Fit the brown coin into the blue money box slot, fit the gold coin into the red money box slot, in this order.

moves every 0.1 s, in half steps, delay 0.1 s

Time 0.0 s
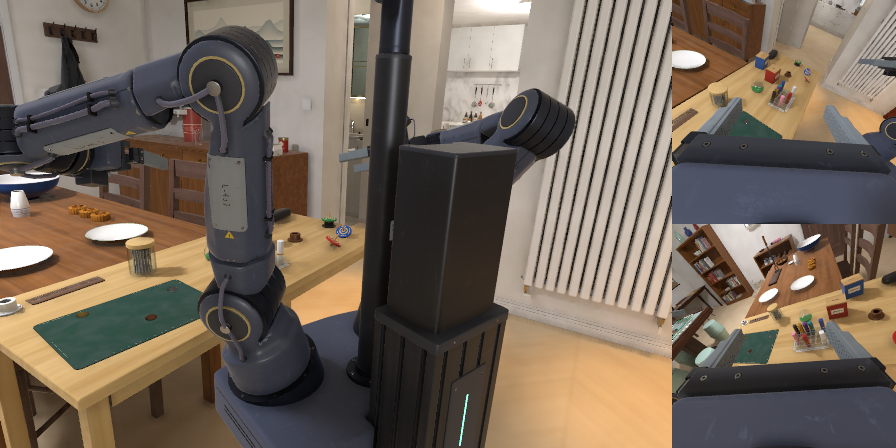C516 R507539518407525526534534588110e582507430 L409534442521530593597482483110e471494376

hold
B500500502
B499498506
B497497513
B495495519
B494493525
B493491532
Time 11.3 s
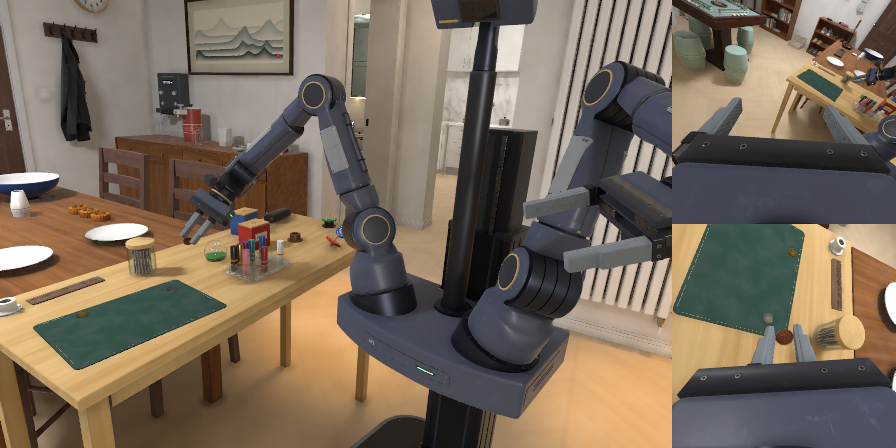C516 R405592515449575458414457528024e489499513 L560534364405531509503482598110e617494434

R509494589526474501500
R511494592528472501500
R511494592528472501500
R509492593528472501500
R509492593528474503500
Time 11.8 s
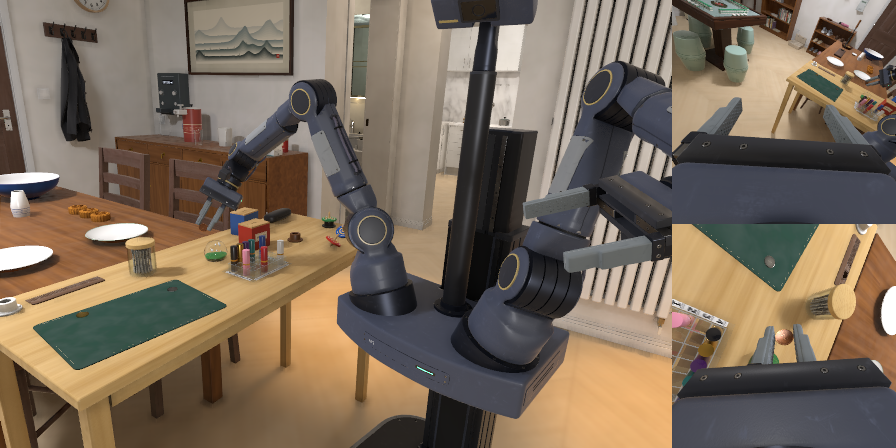C516 R408590539458584466411454494024e482503514 L560534364405531509503482598110e617494434

R509494591528474503500
R509492591526474501500
R509492593528474501500
R509492593528474503500
R509492593528474503500
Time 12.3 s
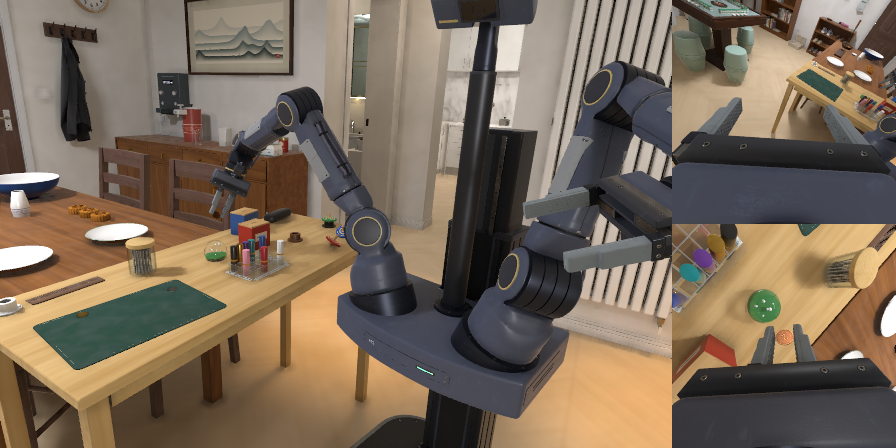C516 R410588564464591479417459462024e474509518 L560534364405531509503482598110e617494434

R509492591528474501500
R507492591528474501500
R507490593528474503500
R509492593528474503500
R509494593528474501500
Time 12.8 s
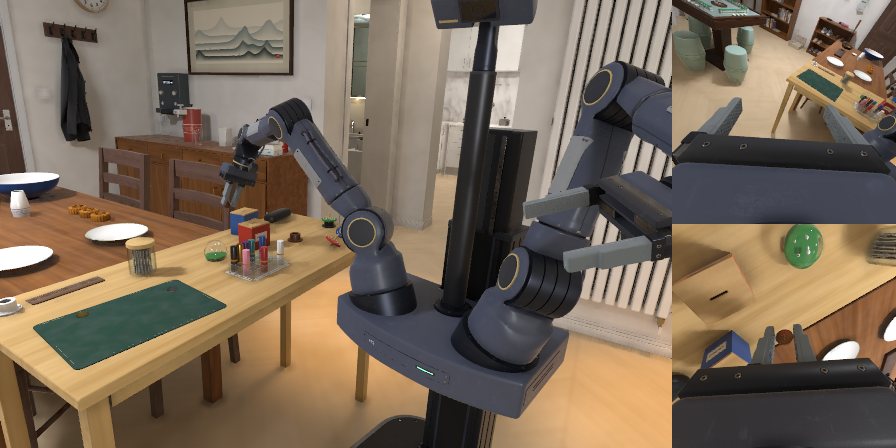C516 R412586589467594494431471433024e469516527 L560534364405531509503482598110e617494434

R507494591528474501500
R507494591528474503500
R507496589528474503500
R507498589526474503500
R507506575522480502500
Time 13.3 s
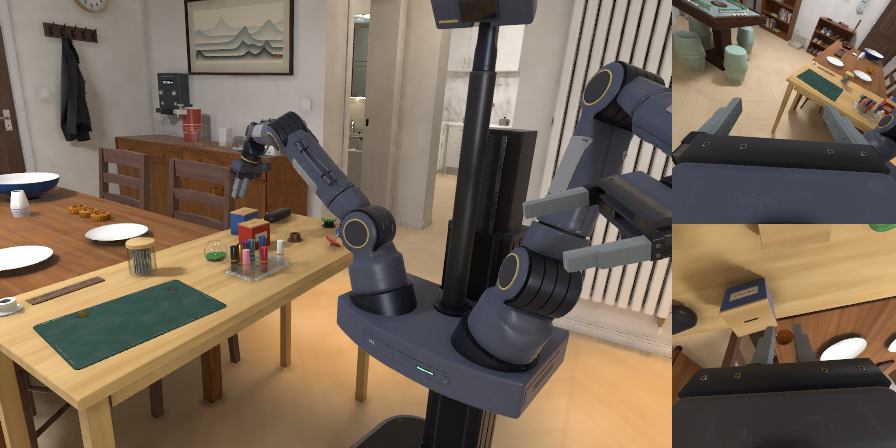C516 R414586614466593510451491413024e467526539 L560534364405531509503482598110e617494434

R504514559518484502500
R503522534512490501500
R503526512e490514501
R502516500e490506495
R500504496
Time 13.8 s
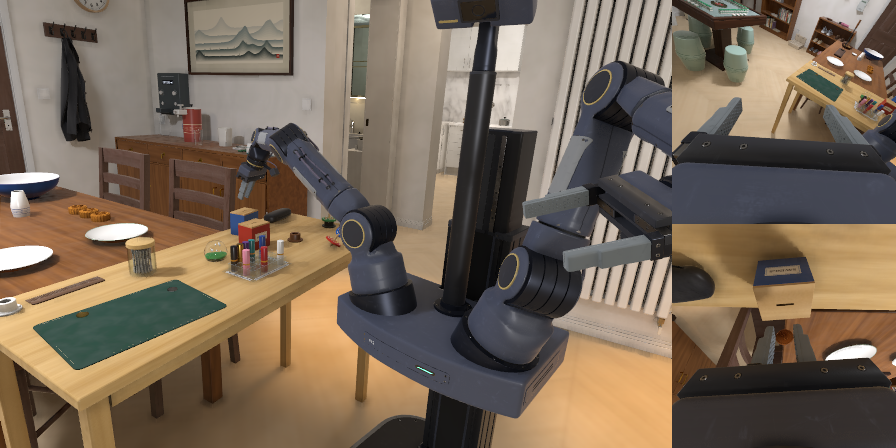C516 R415591625464592516460500408024e466531543 L560533365405531509503482598110e617494434

hold
hold
hold
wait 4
R511506489500502500500
R520516482
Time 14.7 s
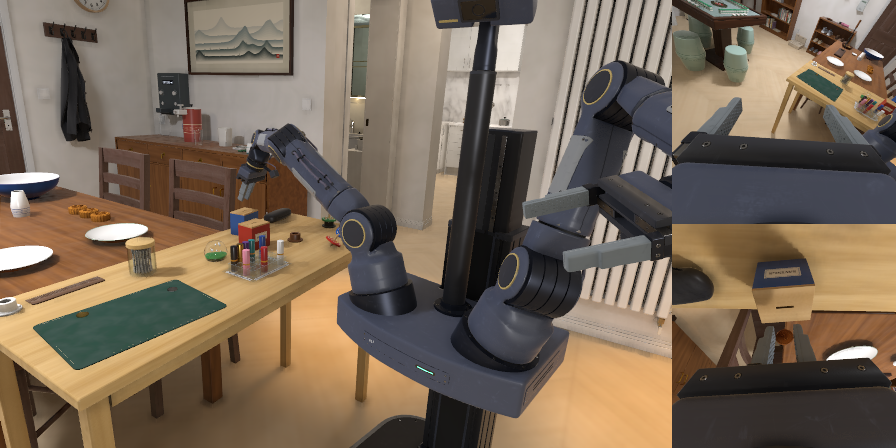C516 R416592624464592516459500409024e466530542 L560533365405531509503482598110e617494434

R515518487
R507518495
R502512498
hold
hold
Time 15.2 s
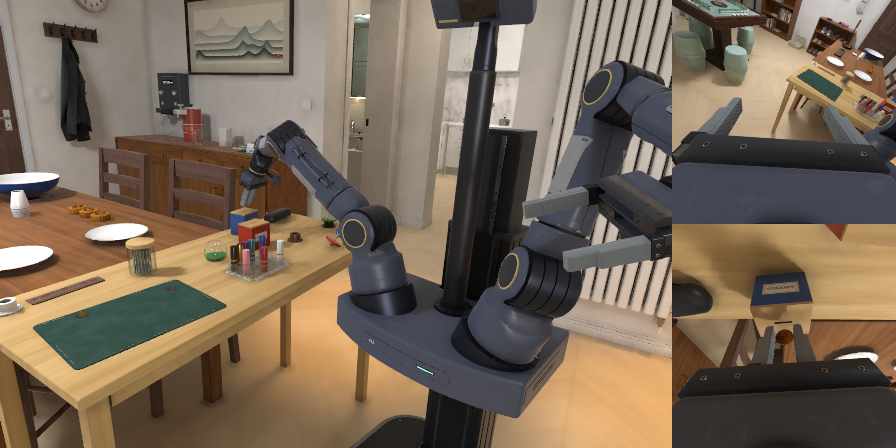C516 R417596622464592516459500409024e466529541 L560534365405531509503482598110e617494434

R502506500
R502514500502502502500
R502514500
R500508500
R500508500
R502506500
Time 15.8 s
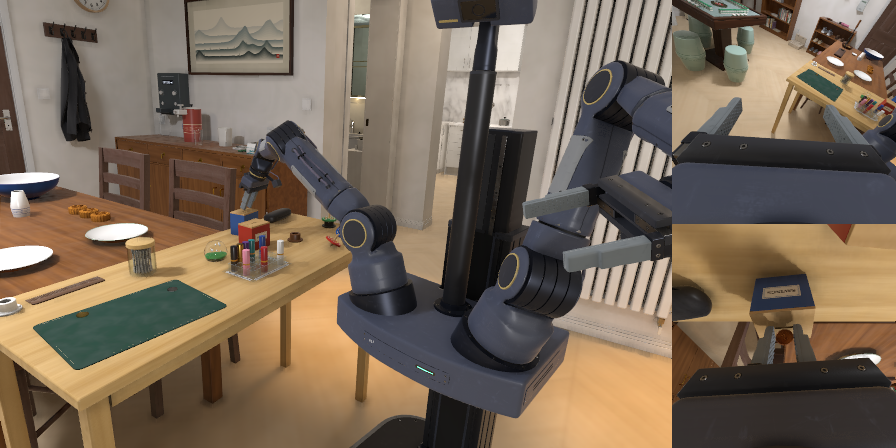C516 R417599622463591517458500409024e465530541 L560534365405531509503482598110e617494434

R502504498
R502504498
hold
hold
hold
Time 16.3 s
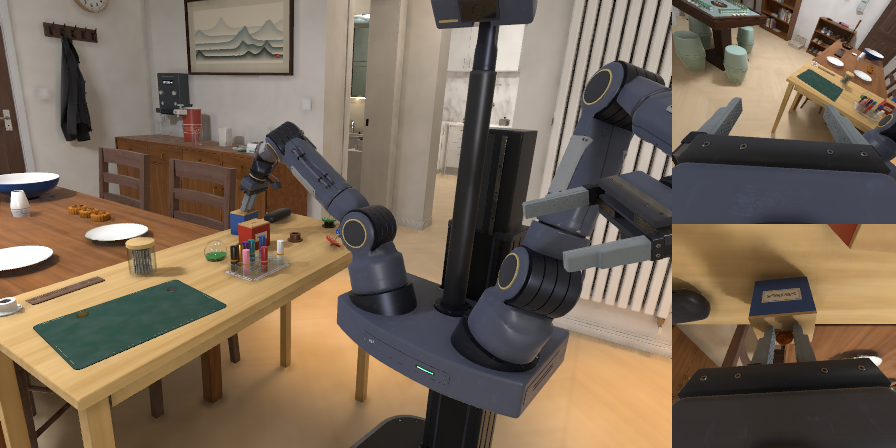C516 R417600622463591517458500409024e465530541 L560534365405531509503482598110e617494434

R500498500500500500514
hold
R502498498
hold
hold
hold
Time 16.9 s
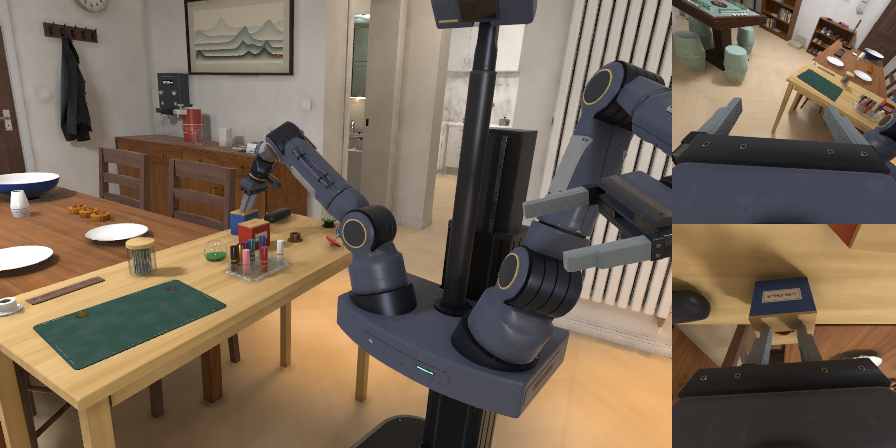C516 R418600622463591517458500409038e465530541 L560534365405531509503482598110e617494434

hold
hold
R500478496498500500500
R497458488496504500500
R492452463490512499500
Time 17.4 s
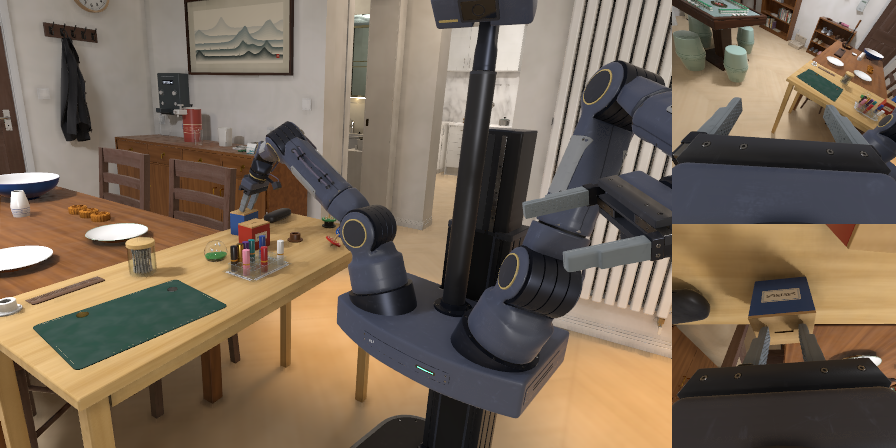C516 R417598622464592516458499409038e466528540 L560534365405531509503482598110e617494434

R484460438482518500500
R480470420476524500500
R478480413472526499500
R475486409470528499500
R476490413472526499500
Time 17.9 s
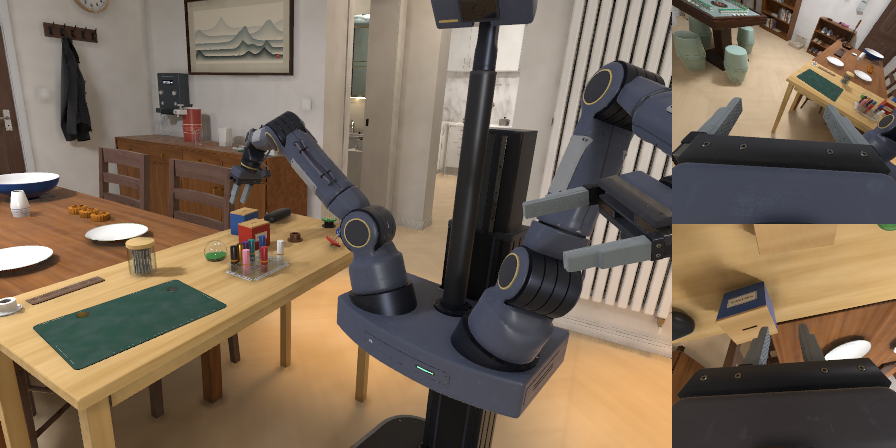C516 R412590604466594505441483421038e466521531 L560534364405531509503482598110e617494434

R477494411472526499500
R477498409472528499500
R477500409472528501500
R475500409472526501500e503484468
R475498407470526499500
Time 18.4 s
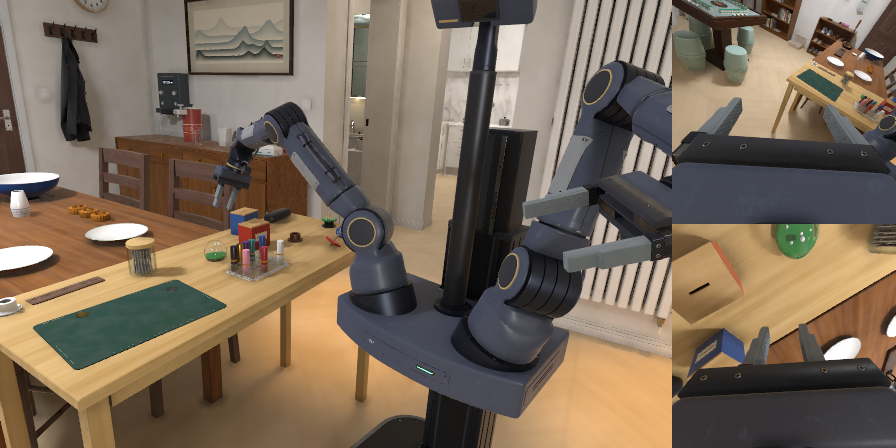C516 R405589580465593490424465446038e467515522 L560534364405531509503482598110e617494434

R475500409472526499500
R474500413472528499500
R475498411472528499500
R475498411472526501500
R475498411472526501500
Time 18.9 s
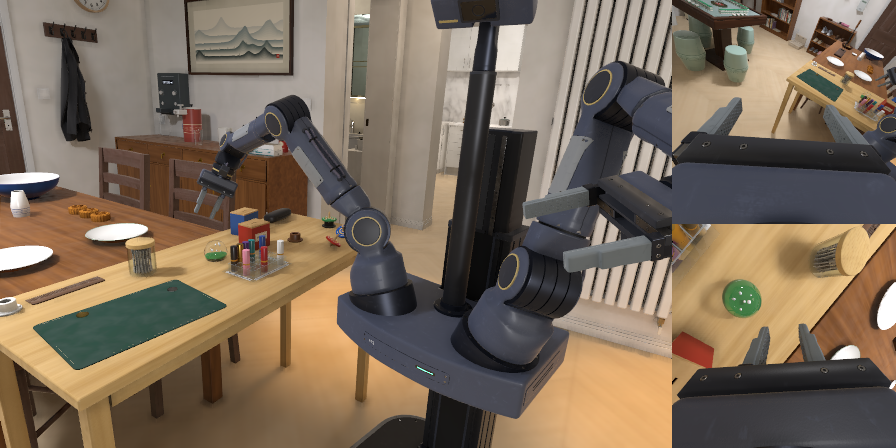C516 R397589556461589475414455477038e470511515 L560534364405531509503482598110e617494434

R475498411472526499500
R475498411472526499500
R474498413472528501500
R474498415472528501500
R473498411472528499500
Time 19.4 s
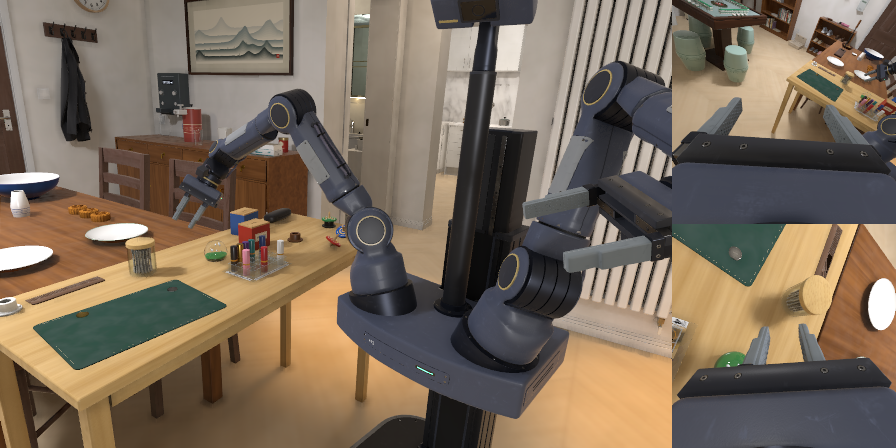C516 R390589532452580464412453512038e474507511 L560534364405531509503482598110e617494434

R472498413474526499500
R474500415474526501500
R476506417472526501500
R474512415472528499500
R474520417472528499500e488506479
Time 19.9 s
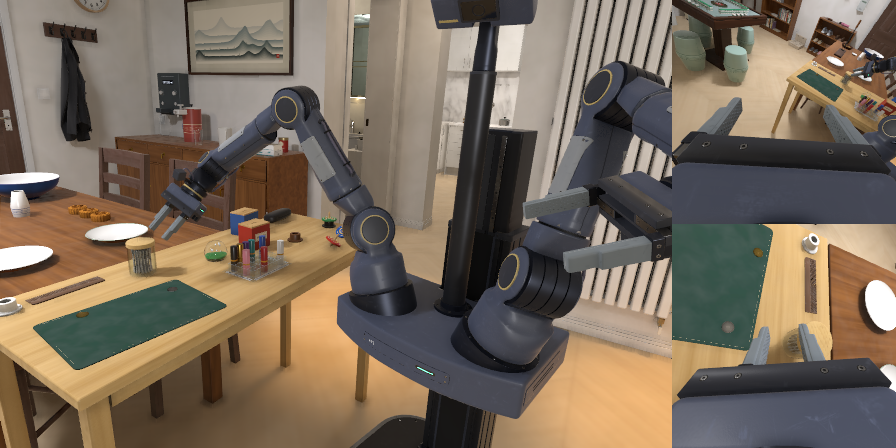C516 R382591509442570458420461545038e475506507 L560534364405531509503482598110e617494434

R474524421472526501500
R476528421472526501500
R475528423472528501500
R476528421472528499500
R475526423472528499500
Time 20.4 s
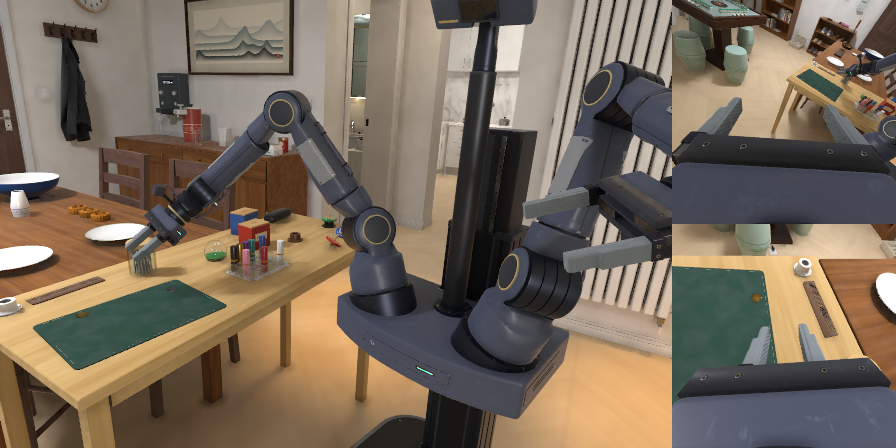C516 R374598488431559457435476572038e469509502 L560534364405531509503482598110e617494434

R476526421472528501500
R473532423474526501500
R471536427476526500500
R471538443480520500500
R474540459486514503500
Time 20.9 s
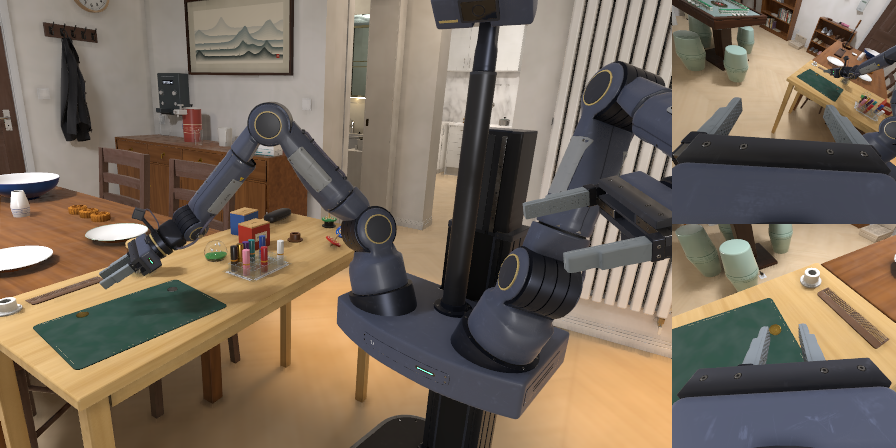C516 R367607467422550462454496589038e460518490 L560534364405531509503482598110e617494434

R478536476
R485528488
R492516497
hold
hold
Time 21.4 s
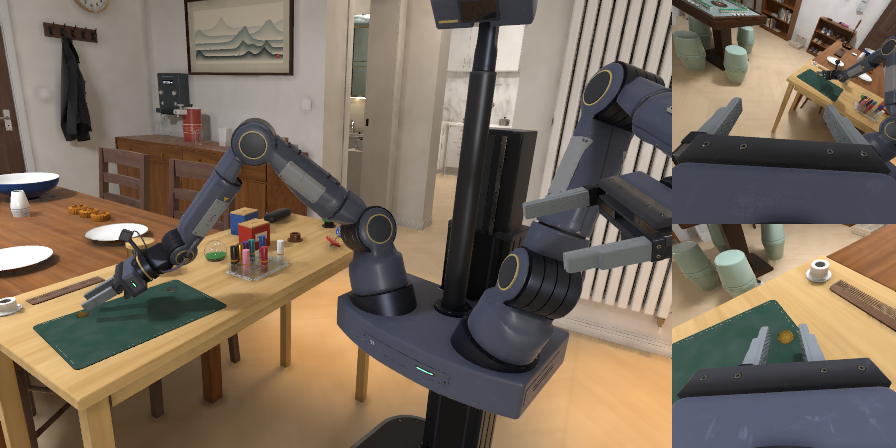C516 R362615462420547463458500591038e455524485 L560534364405531509503482598110e617494434

hold
hold
hold
R502498504
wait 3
R490506495498502500500
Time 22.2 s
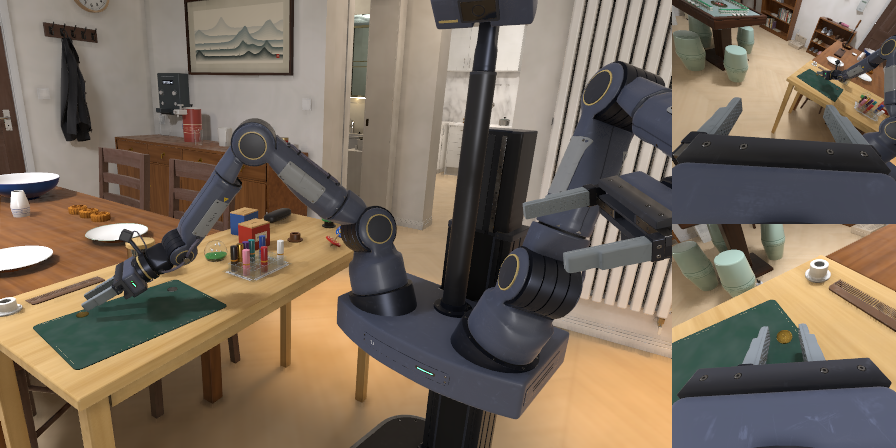C516 R362615463420547463458499591038e455524485 L560534364405531509503482598110e617494434

R483516490
R487518491
R496514498
R500508500
R502508502
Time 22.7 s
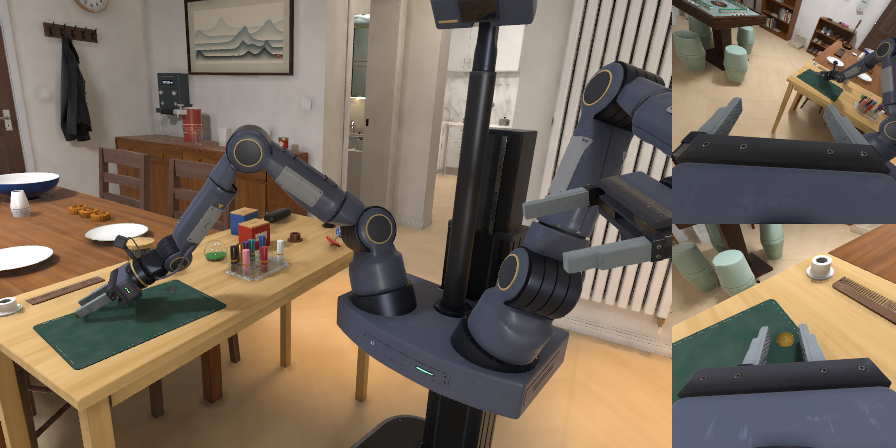C516 R359619461420547463459500591038e452528483 L560534364405531509503482598110e617494434

hold
hold
hold
R502498500500500500494
hold
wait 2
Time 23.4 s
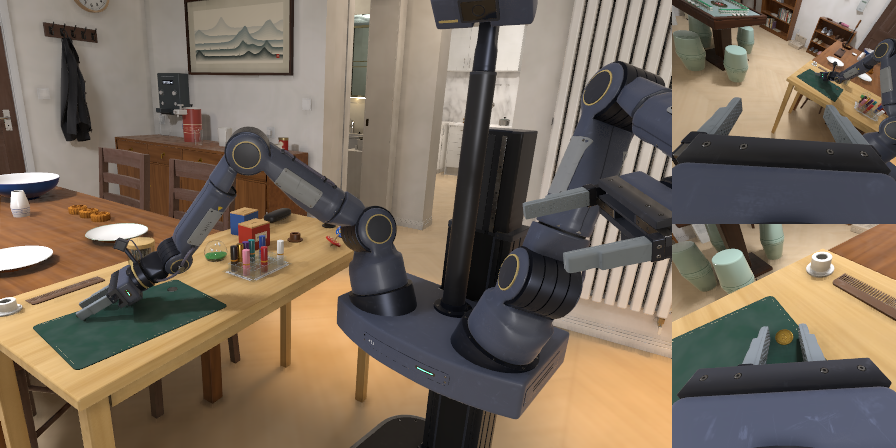C516 R359620461420547463459500591033e452529483 L560534364405531509503482598110e617494434

R502498500498500500494
hold
R502498500500500500494
hold
hold
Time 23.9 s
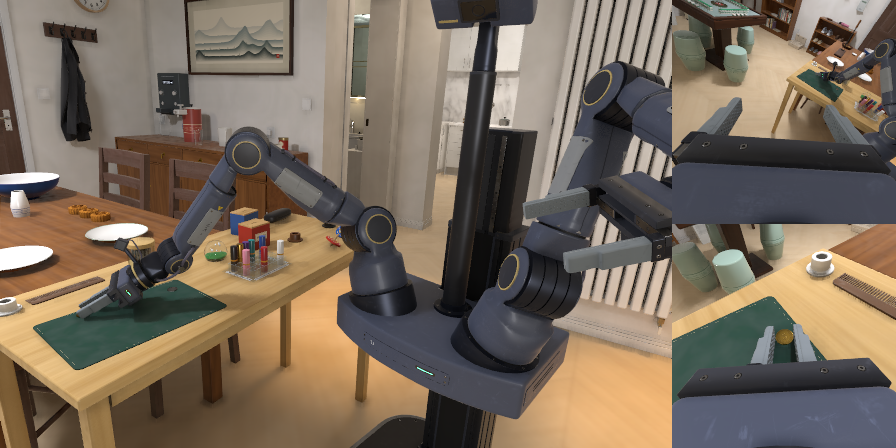C516 R359620461420547463459501591024e452529483 L560534364405531509503482598110e617494434

hold
R500498500500500500494
hold
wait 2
R504478504502498500500
R507458509504496500500
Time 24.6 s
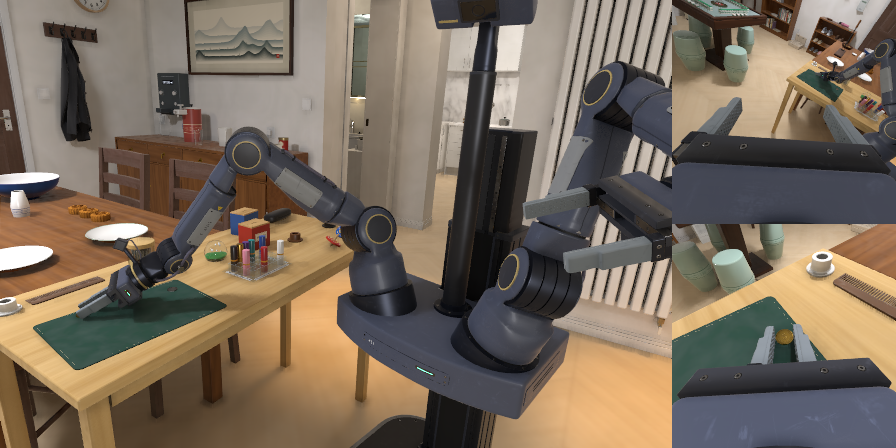C516 R359619461420547463458500591024e453528484 L560534364405531509503482598110e617494434

R514444519510490499500
R523440532518482498500e534450544
R530440543524476498500e539448554
R531442549526474499500
R533442553528474499500
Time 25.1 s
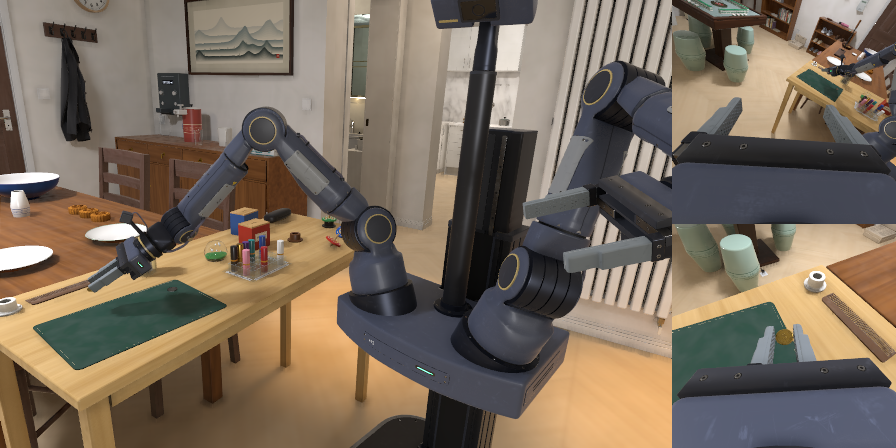C516 R365603470427555459444486581024e462515496 L560534364405531509503482598110e617494434

R535448554528474497500
R538456558530472497500
R542468564530472497500
R543482569530472497500
R545490573528472497500
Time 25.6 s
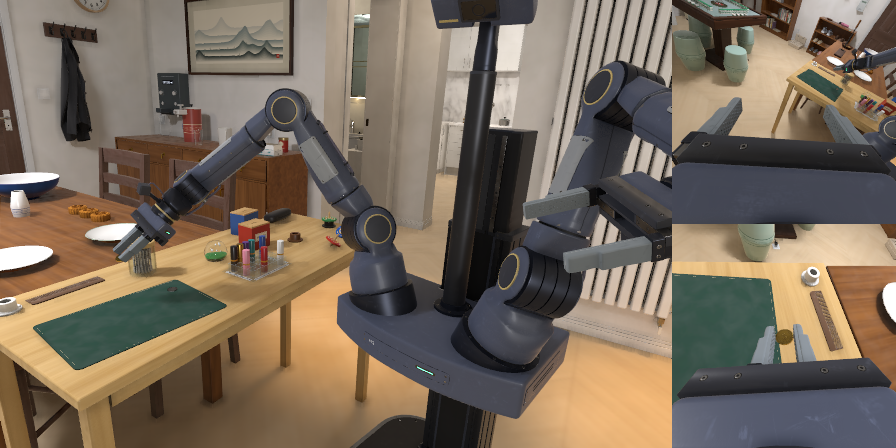C516 R375593486438567459426468559024e473506503 L560534364405531509503482598110e617494434

R547492575528472499500
R547492573528472499500
R547492575530472497500
R545494575530474497500
R545494577530474499500
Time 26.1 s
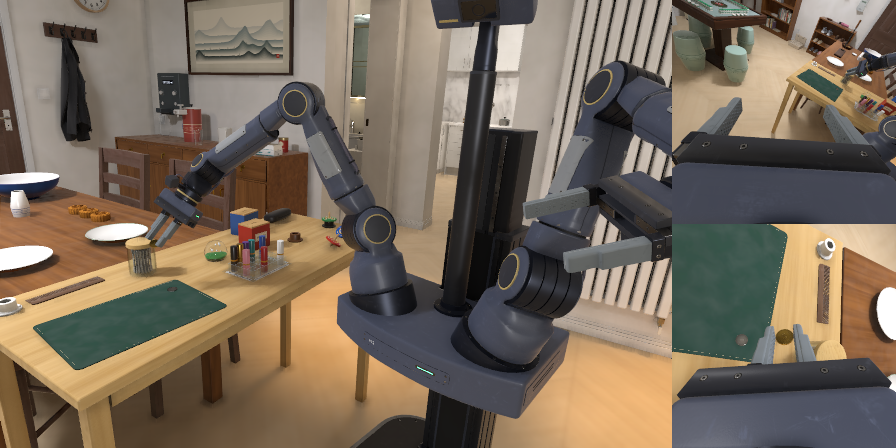C516 R388592506449579465414457528024e480502507 L560534364405531509503482598110e617494434

R547492575528472499500
R547492577528472497500
R545492577528474497500
R543492577528474497500
R545492577530472499500
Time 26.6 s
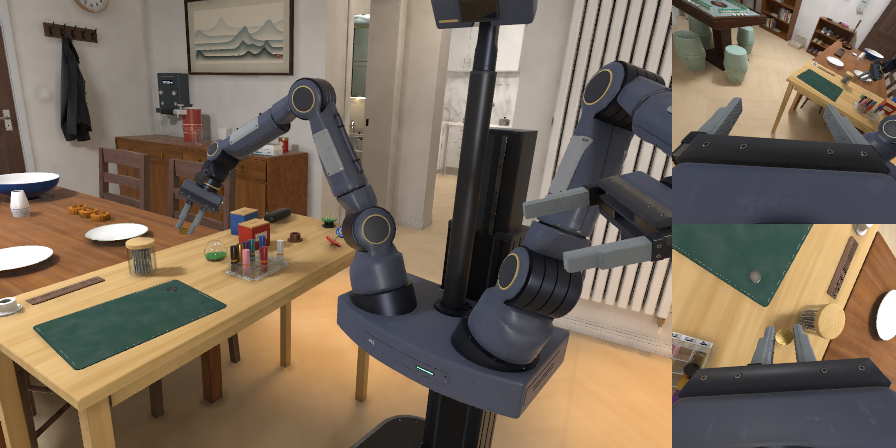C516 R400590526459588476410456494024e486500511 L560534364405531509503482598110e617494434

R547492577530472499500
R546492579528474497500
R545490577528474497500
R543490577530474499500
R544490579530474499500
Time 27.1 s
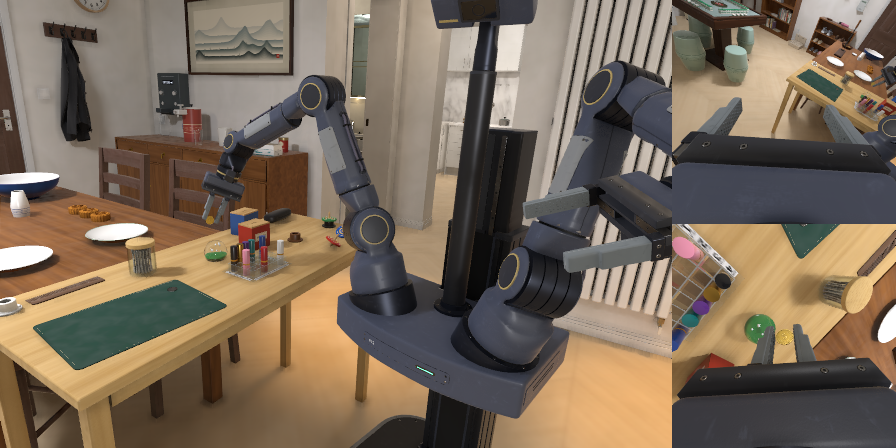C516 R412588547464593491416464461024e491498514 L560534364405531509503482598110e617494434

R543492577528474497500
R543492577528474497500
R543492577528474499500
R544494579528472499500
R541496576528474499500
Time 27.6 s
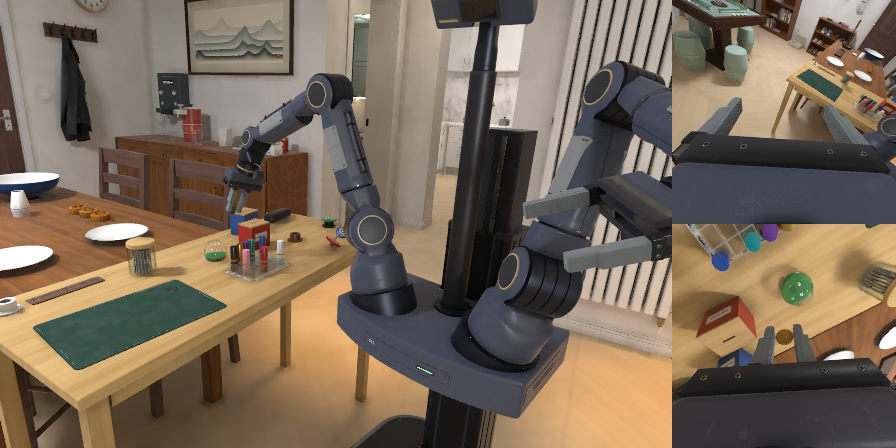C516 R424586568466594507429480433024e495497516 L560534364405531509503482598110e617494434

R541496576530474499500
R539498574528476499500
R534506564524480498500
R529514551520482498500
R517524530512488499500
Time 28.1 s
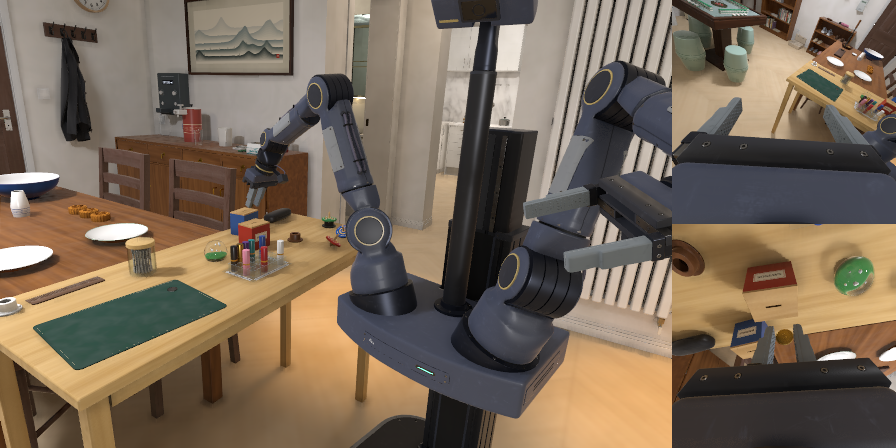C516 R433587586465591522444498417024e494498516 L560534364405531509503482598110e617494434

R505528511
R500518500
R502506498
hold
hold
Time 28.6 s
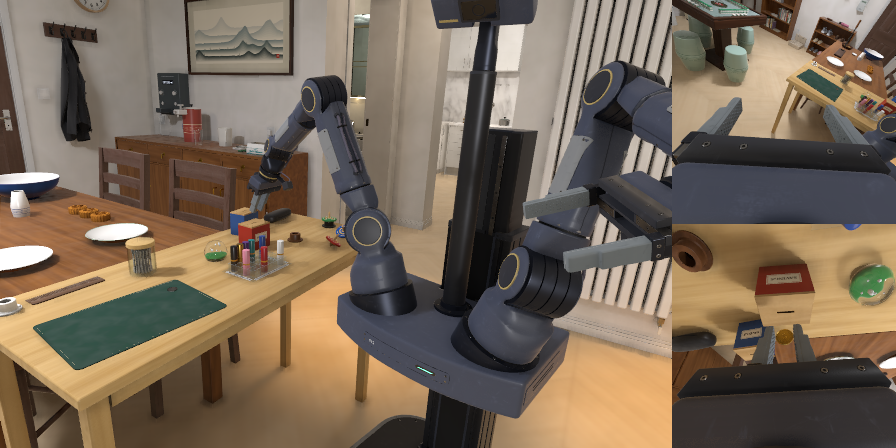C516 R434591587465591523446500416024e491499517 L560534364405531509503482598110e617494434

hold
hold
R498500498
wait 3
R500514496498504498500
R501528494
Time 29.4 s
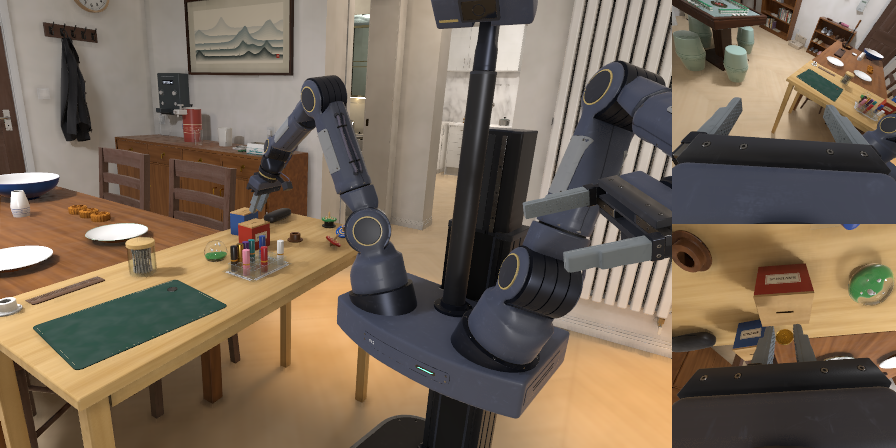C516 R434591587465591523446500416024e490499517 L560534364405531509503482598110e617494434

R500532496500504498500
R502524498
R502518498
R502512498
R500508500
